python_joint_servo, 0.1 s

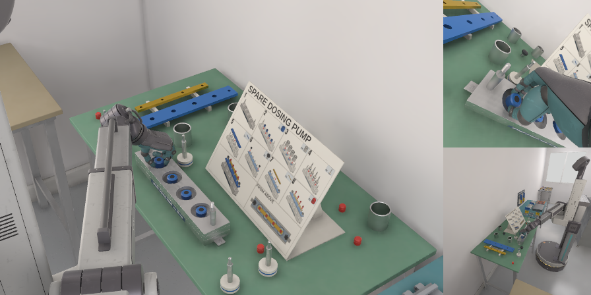R joints -67 82 190 -37 -71 79, 418 626 50, 2 1 -100, 100 -4 1, 22, tips 14 27 121, 23 65 123, 6 63 123, -8 29 64, -17 31 56. Torso joints 694. Base. Camera -100 -688 1220, 38 68 -63, 87 -49 -1
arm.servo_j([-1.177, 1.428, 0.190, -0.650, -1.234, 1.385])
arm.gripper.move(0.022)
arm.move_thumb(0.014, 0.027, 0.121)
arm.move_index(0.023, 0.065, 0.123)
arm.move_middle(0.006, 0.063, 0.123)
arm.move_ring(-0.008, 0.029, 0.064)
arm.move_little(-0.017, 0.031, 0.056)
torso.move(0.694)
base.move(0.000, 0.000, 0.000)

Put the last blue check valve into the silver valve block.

arm.servo_j([-1.178, 1.429, 0.190, -0.653, -1.235, 1.386])
arm.gripper.move(0.023)
arm.move_thumb(0.014, 0.026, 0.122)
arm.move_index(0.024, 0.065, 0.123)
arm.move_middle(0.006, 0.064, 0.122)
arm.move_ring(-0.009, 0.029, 0.064)
arm.move_little(-0.018, 0.031, 0.056)
